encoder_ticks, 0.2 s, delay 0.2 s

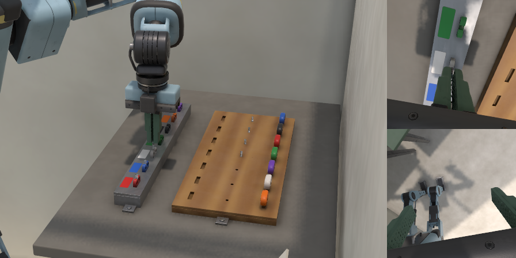R joints 28 127 27 123 -45 89 -138, 331 -320 332, 0 0 -100, 0 -100 0, 110. L joints -7 103 23 133 -90 74 -8, 353 372 75, 0 0 -100, 83 55 0, 4. Torso joints 400. Base. Camera 1327 -462 720, -64 63 -44, 70 72 1
2371,3493,2357,3451,1540,3064,477,110,1973,3219,2309,3556,1026,2894,1959,4,400,0,0,2048

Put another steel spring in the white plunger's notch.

2371,3493,2357,3451,1540,3064,477,110,1965,3221,2307,3555,1021,2886,1960,0,400,0,0,2048
